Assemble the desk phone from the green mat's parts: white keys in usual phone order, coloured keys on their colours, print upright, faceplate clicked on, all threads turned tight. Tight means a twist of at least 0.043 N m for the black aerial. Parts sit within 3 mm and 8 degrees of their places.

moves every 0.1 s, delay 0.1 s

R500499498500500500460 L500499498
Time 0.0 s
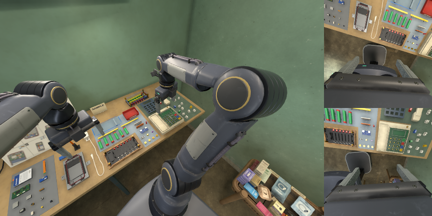C546 R503610365500600500566500575110e537535296 L428603306500600500566500575110e429535228 E451545

R498499493500500500460 L498500494
R495498485500500500460 L495501488
R490496469 L488503476
R484495453500500500460 L481504462
R482494446500500500460 L475506449
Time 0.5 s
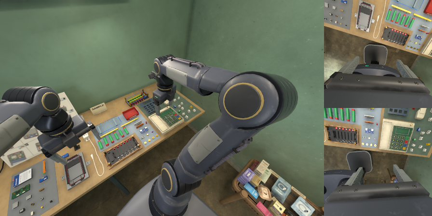C546 R499609353500600500566500575074e540535288 L423604297500600500566500575110e427534220 E451545

R483495449500500500466 L471507443
R487496462 L470508442
R492498475 L470508442
R496498486 L470508442
L471508443
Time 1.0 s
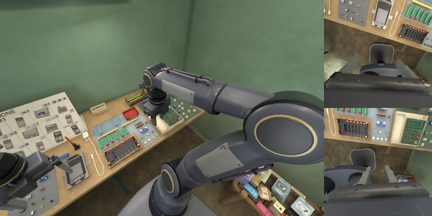C546 R493608336500600500566500575040e546537280 L408608268500600501566500575110e427535193 E451545

L471508444
L472508444
L476506452
L480505461
L485504473
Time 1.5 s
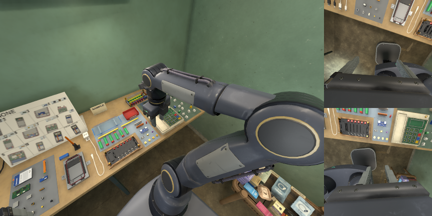C546 R493608336500600500566500575040e546537280 L394612242500600500566499575110e433539176 E451545

L490502482
L496500491
L499500496
hold
hold
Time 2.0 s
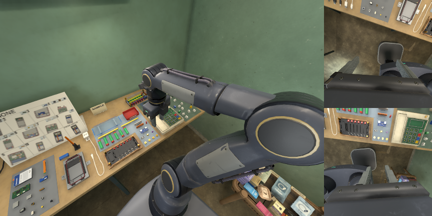C546 R493608336500600500566500575040e546537280 L391613237500600500566500575110e434540173 E451545

hold
B500497499
B502491497
B504481494
B505471491
B506462489
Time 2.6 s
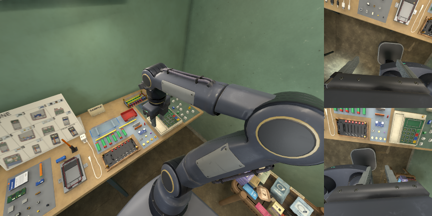C546 R493607336500600500566500575040e546537281 L392613237500600500566500575110e435540174 E451545

B508454486
B509447484
B509440482
B510437481
B511432479
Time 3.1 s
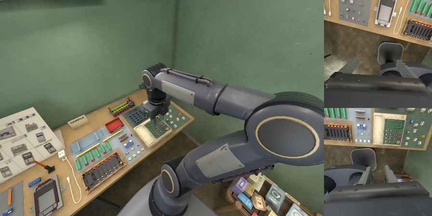C546 R493607336500600500566500575040e546537281 L392613237500600500566500575110e434540174 E451545

B511431479
B511429479
B511429479
B511432479
R500500499 B511435480
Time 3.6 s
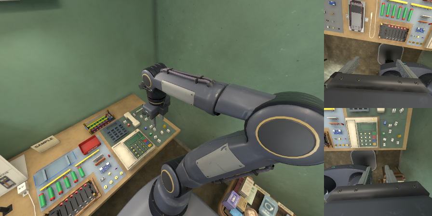C546 R493608336500600500566500575040e546537280 L391613237500600500566500575110e434540173 E451545

B510440481
B508447484
B507453486
B507461488
B506470491
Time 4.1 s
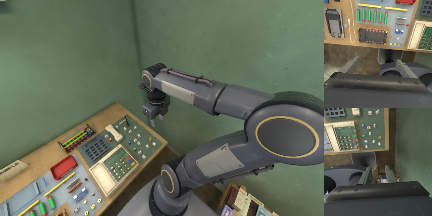C546 R492608336500600500566500575040e545537280 L391613237500600500566500575110e434540173 E451545

B504480494
L499500498 B501490497
hold
hold
hold
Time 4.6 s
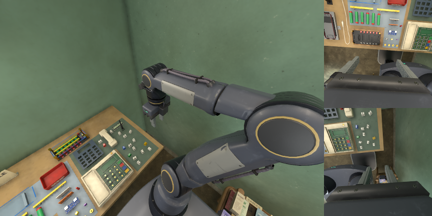C546 R492608336500600500566500575040e546537280 L391613237500600500566500575110e434540173 E451545

hold
hold
hold
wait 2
R500504500e500505500 L500504500e500505500
R500511500e500512500 L500511500e500512500
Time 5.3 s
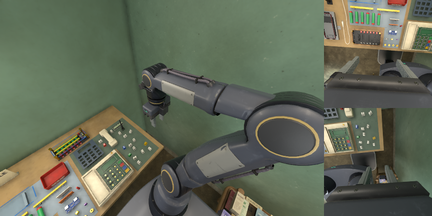C546 R492608336500600500566500575040e546537280 L391613237500600500566500575110e434540173 E451545

R501519500e500519500 L501519500e500519500
R501524499e500521500 L501524499e500521500
R501526499e500521500 L500526499e500521501
R500525500e500521501 L500525500e500521501
R500522500e500521501 L500521500e500521500
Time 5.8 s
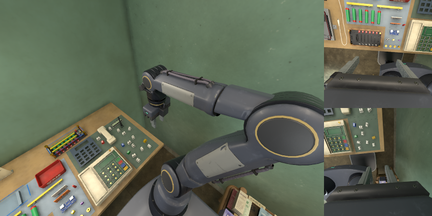C546 R493610336500600500566500575040e546537281 L391615237500600500566500575110e434540174 E451545

R500519500e500521500 L501519500e500521499
R501520500e500521499 L500520500e500521500
R500520500e500521500 L500520500e500521500
R500520499e500521500 L500520500e500521500
R500519499e500521500 L501519500e500521499
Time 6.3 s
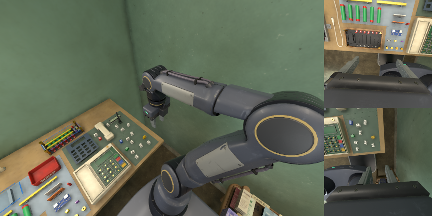C546 R492609336500600500566500575040e546537281 L391615237500600500566500575110e434540174 E451545

R501517500e500521499 L501517500e501522499
R501510500e500517499 L500510499e501518498
hold
hold
hold
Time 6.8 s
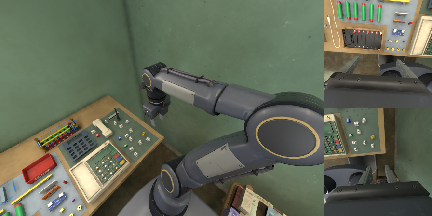C546 R493607336500600500566500575040e546537280 L391613237500600500566500575110e434540173 E451545

L501501500
hold
E508503
E532510
R500500500 E566521
E597531
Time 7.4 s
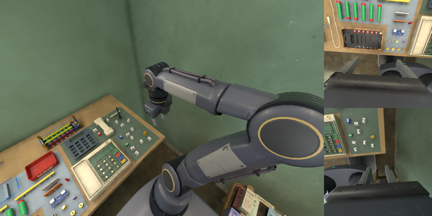C547 R499607337500600500571500570040e549537277 L392613244500600500571500570110e430540178 E455547

E613536
E611535
E589528
hold
hold
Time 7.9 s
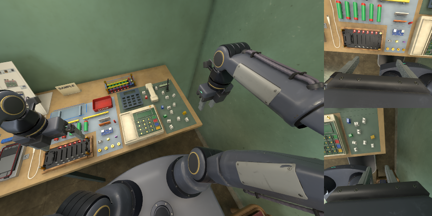C557 R551605324500600500597500525040e564534248 L412610298500600500597500525110e412537221 E485556

hold
hold
hold
hold
hold
R496500507500502500500
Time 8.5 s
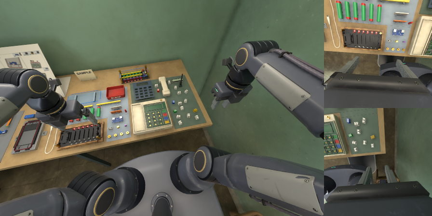C558 R556604321500600500598500520040e565534244 L416610302500600500598500520110e411537226 E488557

R490499517500505500486
R482499532500511500500
R475498545500517500500
R469498554500522500500
R467498557501525500500
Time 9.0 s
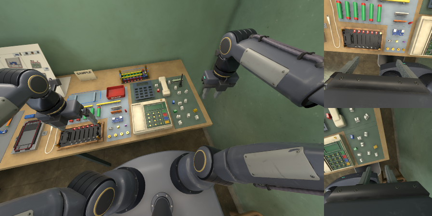C558 R546604339501600499600499497029e569532266 L416610302500600500598500520110e411537226 E488557

R465499558501528500500
R467500557501529501500
R466503558501532501500
R467508557501534500500
R469519553501534500500
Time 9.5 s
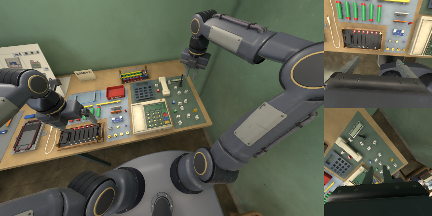C558 R528605369500600499584500445026e567540302 L416610302500600500598500520110e411537225 E488557

R472530549501534500500
R476541544501533500500
R479548538501530499500
R481552533501527500500
R483551531501524500500
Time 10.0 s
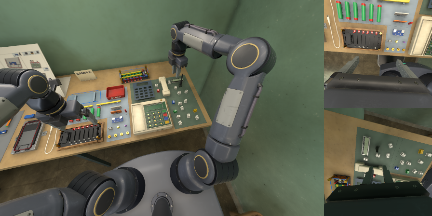C558 R515627392500600499541499409026e554553326 L416610302500600500598500520110e412537225 E488557

R485545527501519500500
R488537523502514500500e485527523
R493526514502508500500
R498516506501504500500
R500507501
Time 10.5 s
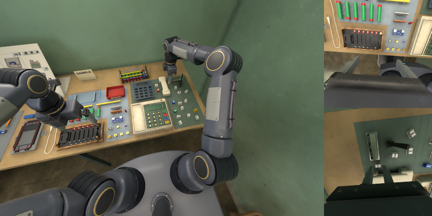C558 R510644401501600500520500402026e547564336 L416610302500600500598500520110e411537225 E488557

R500502500
hold
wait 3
R501498498
hold
hold
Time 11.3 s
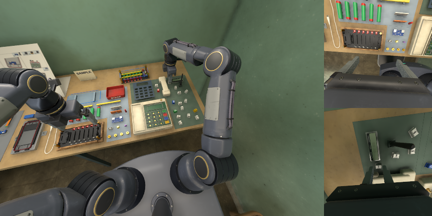C558 R510645401500600500520500402026e547564336 L416610302500600500598500520110e411537225 E488557

hold
R501503499
R501507499500500501500
R501509499
R501508500
R500505500
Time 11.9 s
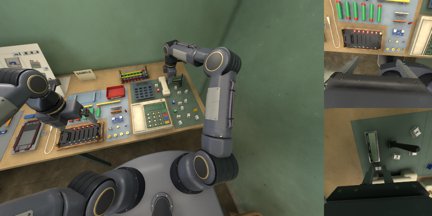C558 R510648401500600500520500402026e547565337 L416610302500600500598500520110e411537225 E488557

R500503499500500500489
hold
hold
hold
hold
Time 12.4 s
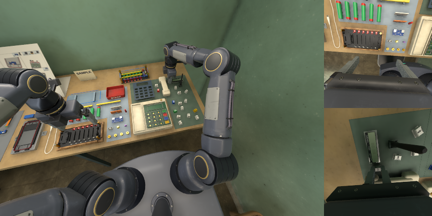C558 R510649401500600500520500402017e547565337 L416610302500600500598500520110e411537225 E488557

hold
R501498499
R501493496500498500500
R501487491500495500500
R500479478500488500500
R501474464500479500500
R500471452500468500500
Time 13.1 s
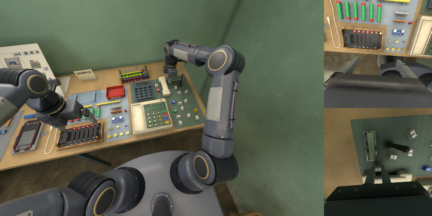C558 R510643395500600500532500405017e551557330 L416610302500600500598500520110e412537225 E488557

R498474446500460500500
R493481443500456500500e521477472
R489489441499454500500
R484496439499453500500
R480501440499454500500
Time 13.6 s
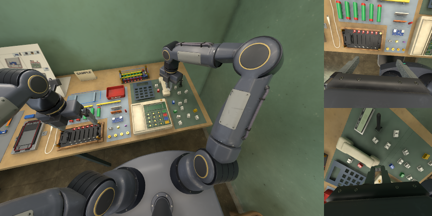C558 R507633367500600500588500452017e560546316 L416610302500600500598500520110e411537225 E488557

R477504444499458500500
R475506450500464500500
R478506460500474500500
R481506467499481500500
R488506479499489500500
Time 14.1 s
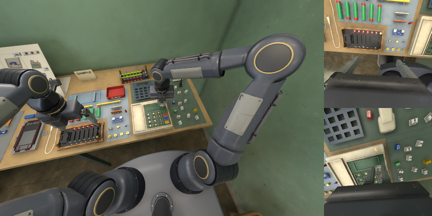C558 R495636342500600500599500514017e558543312 L416610302500600500598500520110e412537226 E488557

R494507489500494501500
R498505496
hold
hold
R501499499
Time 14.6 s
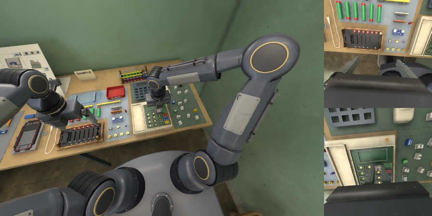C558 R492639338500600500598500522017e557543313 L416610302500600500598500520110e412537226 E488557

hold
hold
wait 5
R500502499
R500505498e500504505
R501506498
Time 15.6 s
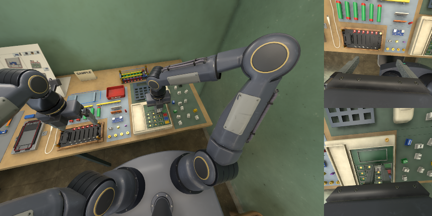C558 R492639338500600500598500521017e557544314 L416610302500600500598500520110e412537226 E488557

R501504499
R501503499
R500502499500500499503
hold
R500500499500500500500
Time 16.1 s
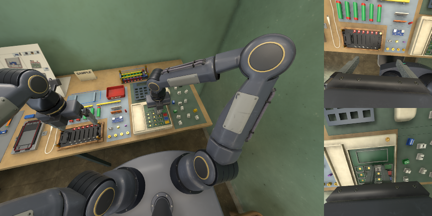C558 R492641337500600500598500522017e557544315 L416610302500600500598500520110e412537225 E488557

R501499499
hold
hold
hold
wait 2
R500492499
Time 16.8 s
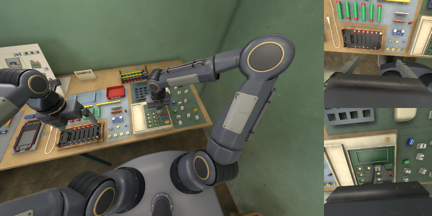C558 R493641337500600500598500521020e557544315 L416610302500600500598500520110e412537225 E488557

R501486502
R504485517
R508488535500500500540
R511493549500500500540
R512497555500500500540
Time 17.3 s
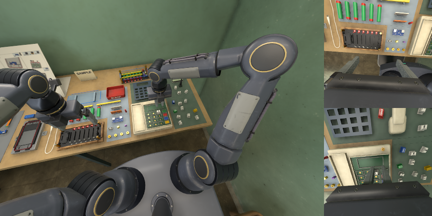C558 R495635350500600500598500521020e559546317 L416610302500600500598500520110e412537226 E488557

R512499557500500500540e500520524
R513500559501500500540
R514501558501499500540
R516501557501499500528
R521504555
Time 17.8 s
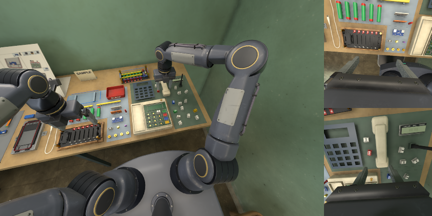C558 R502635381500600499597500522073e557557329 L416610302500600500598500520110e412537225 E488557

R528508551
R535512545
R539514538
R535513528e509520511
R529511522e507518510
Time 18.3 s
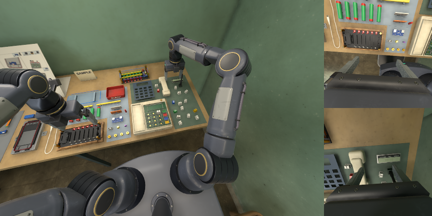C558 R519642403500600499597500522084e559568337 L416610302500600500598500520110e411537225 E488557

R517510513e504512506
R508509506
R503505501
hold
hold
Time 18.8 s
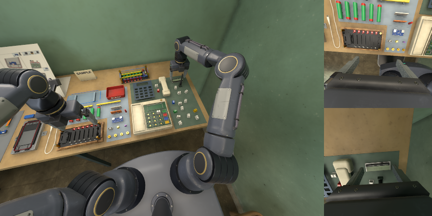C558 R524645407500600500597500522084e560572339 L416610302500600500598500520110e411537225 E488557

hold
hold
hold
R499499499
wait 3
R500503499500499500500
R500507499
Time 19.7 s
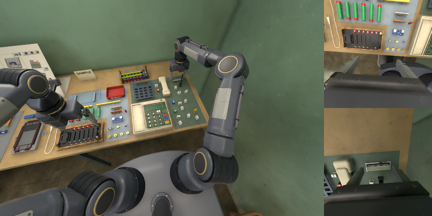C558 R524646407500600500597500523084e560572339 L416610302500600500598500520110e411537225 E488557

R501509499
R501508499
R501505499
R500502499500500500488
R500500499
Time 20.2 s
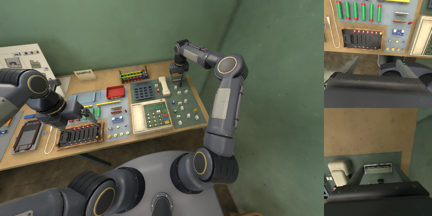C558 R524649407500600500597500523084e560573339 L416610302500600500598500520110e411537225 E488557

hold
hold
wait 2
R500498499
R499493496500497500500
R496486492500491500500
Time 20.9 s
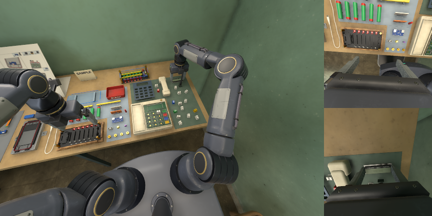C558 R524649407500600500597500523075e560573339 L416610302500600500598500520110e411537225 E488557

R489479481500476500500
R482475470500462500500
R479475465500451500500e510483486
R479477464500445500500e511487488
R480483465500444500500
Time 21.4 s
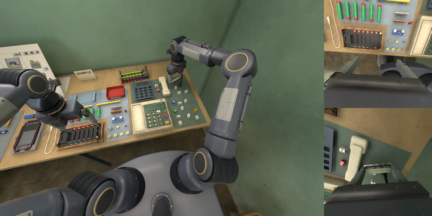C558 R516638394500600500566500575075e564564333 L416610302500600500598500520110e412537225 E488557

R480487466500444500500
R480492467499444500500
R480495466499442500500e506500497
R480498465500442500500e506502499
R480499464500442500500e505503500
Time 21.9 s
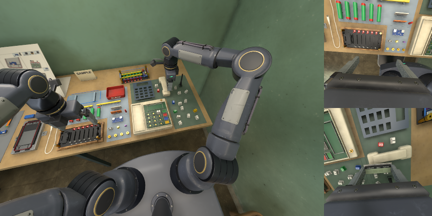C558 R506634377500600500469500595075e567562330 L416610302500600500598500520110e412537225 E488557

R479500464500443500500e502504502
R478502463499443500500e500506505
R477504460499443500500e497507507
R477505461500448500500e495508508
R479506464500456501500
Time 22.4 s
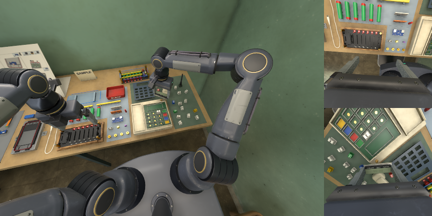C558 R494635357500600500403500522075e566565332 L416610302500600500598500520110e411537225 E488557

R482505470499466501500
R488507479499479500500
R494507488500490500500
R499505495500497500500
hold
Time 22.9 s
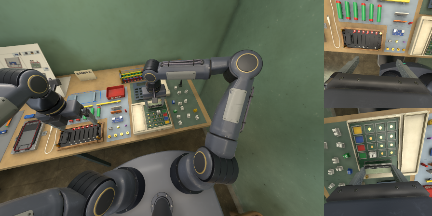C558 R487638346500600500402500478075e564567335 L416610302500600500598500520110e412537225 E488557

hold
R500499500
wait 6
R501500499
hold
hold
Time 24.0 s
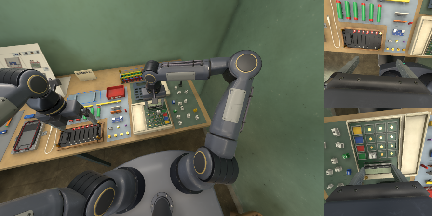C558 R487639346500600500402500478075e563567335 L416610302500600500598500520110e412537225 E488557

R501499500
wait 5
R500502498
R500504497
R500505497
R500504498
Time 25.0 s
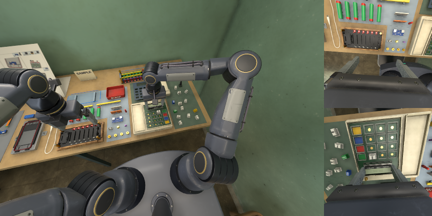C558 R487640346500600500402500478075e563567335 L416610302500600500598500520110e412537225 E488557

R501503499
R501502499500499500510
R501501499500500500503
R500500499500500500500
hold
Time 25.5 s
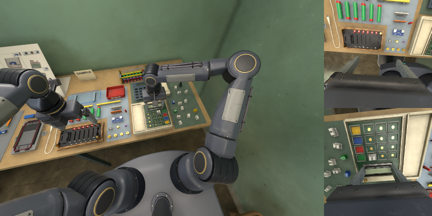C558 R487642345500600500402500478081e563568335 L416610302500600500598500520110e412537225 E488557

hold
hold
hold
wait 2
R501492500500502500500
R501487504500505500500
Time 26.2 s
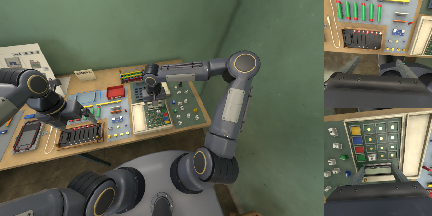C558 R487641346500600500402500479078e563567335 L416610302500600500598500520110e412537225 E488557

R501489520500517500500
R500496537500531500500e495503504
R500499547500543500500e491505506
R501500549501550500460e487504506
R501500548501552500460
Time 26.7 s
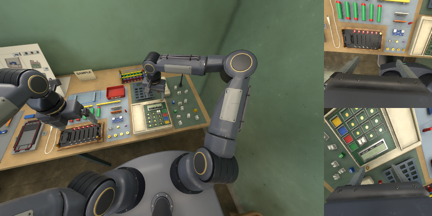C558 R488638364500600500407500537078e560568336 L416610302500600500598500520110e412537225 E488557

R501501548501553500460
R501504547501551500500
R501508545501547500460
R501510539501538500463e482516511
R501510531501527500500
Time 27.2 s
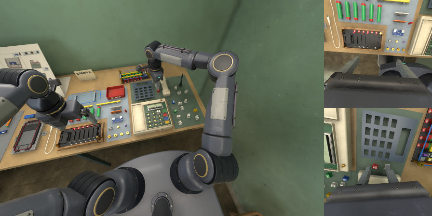C558 R488641388500600500468500595038e549572341 L416610302500600500598500520110e412537225 E488557

R501510519501515500500
R500508510501507500500
R500505503
hold
hold
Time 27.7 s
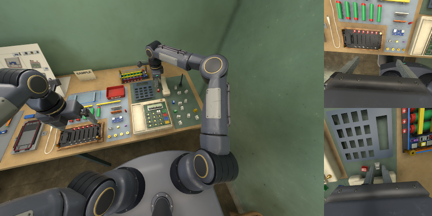C558 R488645394500600501483500598021e546576343 L416610302500600500598500520110e412537225 E488557

hold
R501503499
R501507499499499501500
R501508499
R500507499
R500505498
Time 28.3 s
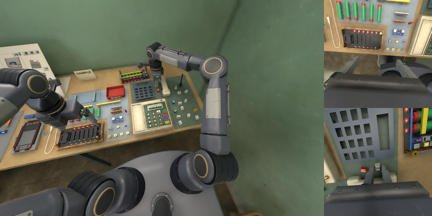C558 R488647394500600500482500598021e547577343 L416610302500600500598500520110e412537225 E488557

R500503499500500500489
hold
hold
hold
R501498498
